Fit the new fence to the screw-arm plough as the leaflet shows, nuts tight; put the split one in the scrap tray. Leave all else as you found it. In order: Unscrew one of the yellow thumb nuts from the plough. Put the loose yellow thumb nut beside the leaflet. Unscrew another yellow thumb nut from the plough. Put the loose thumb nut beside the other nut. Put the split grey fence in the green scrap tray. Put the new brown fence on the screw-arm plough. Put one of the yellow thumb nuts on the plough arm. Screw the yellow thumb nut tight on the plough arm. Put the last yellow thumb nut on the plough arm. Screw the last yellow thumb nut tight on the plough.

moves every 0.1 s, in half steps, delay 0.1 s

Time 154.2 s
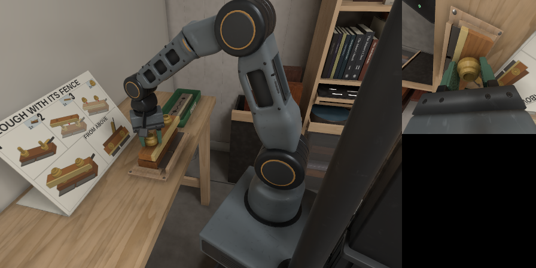C536 R461619405499600500400499504042e525526372

R501502498501622498500
R501502498501622498500
R499502497501620498500
R499502497500620500500
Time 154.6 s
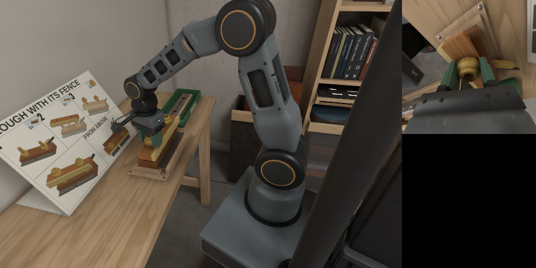C536 R461619405500600500432499574042e525526372

R498502499500622500500
R498502499500622500500
R498502499500612500500
R498500499500570500500
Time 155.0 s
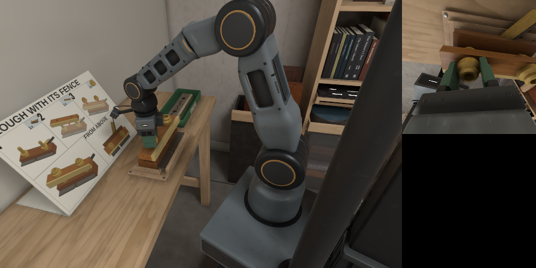C536 R461619405500600500513500599042e525526372

R498500499500526500500
hold
hold
R498500499500496500510
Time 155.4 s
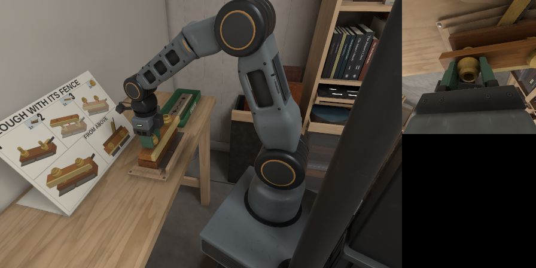C536 R461619405500600500524500597042e525526372

R498500499500484500500
R498500499500444500500
R498500499500402500500
R500500500500382500500
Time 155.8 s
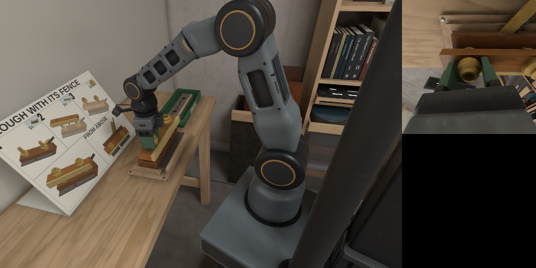C536 R461619405500600500486500599052e525526372

R502500501500378500500
R500500500498380499500
R500500500498380499500
R499500502499380502500
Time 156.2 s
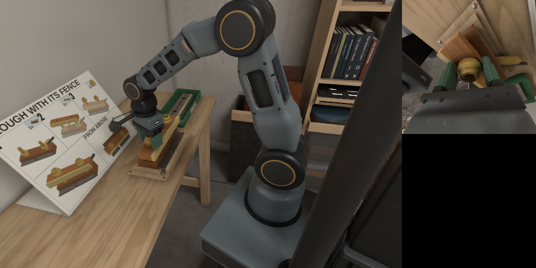C536 R461619405500600500409500541052e525526372

R500500500499380502500
R500500500500380500500
R500500500500378500500
R500500500500378500500
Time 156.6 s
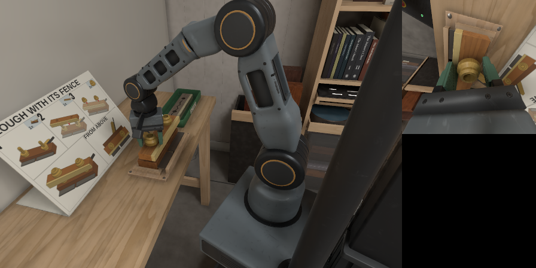C536 R461619405499600500407499464052e525526372

R500500500500380500500
R500500500500380500500
R500500500500380500500
R500500500500380500500
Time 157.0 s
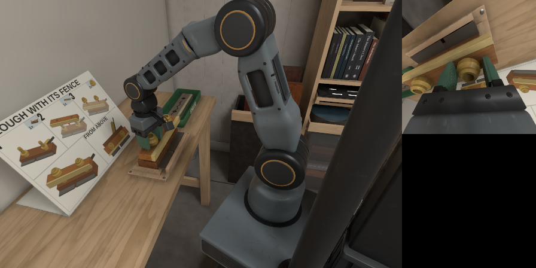C536 R461619405499600500469500405052e525526372

R500500500500378500500
R500500500500378500500
R502500501500380500500
R500500500500380500500
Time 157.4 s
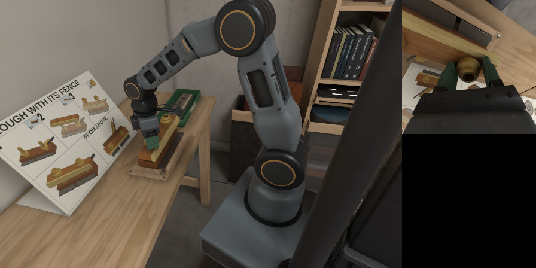C536 R461619405499600500555500417052e525526372

R500500500500380500500
R500500500500380500500
R500500500500378500500
R500500500500378500500
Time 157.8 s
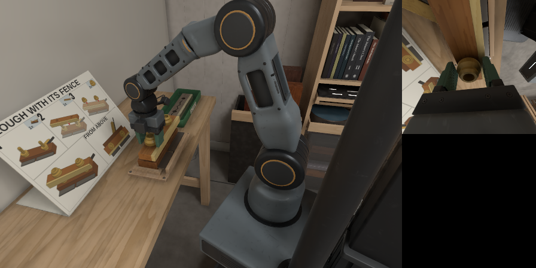C536 R461619405500600500600500491052e525526372

R500500500500380500500
R500498500500380500500
R500498500500388500500
R500500500500428500500
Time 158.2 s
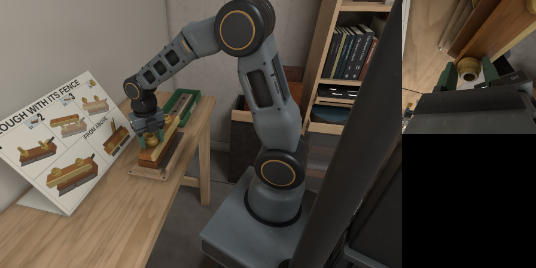C536 R461619405500600500566500575052e525526372

hold
hold
hold
R500500500500504500478
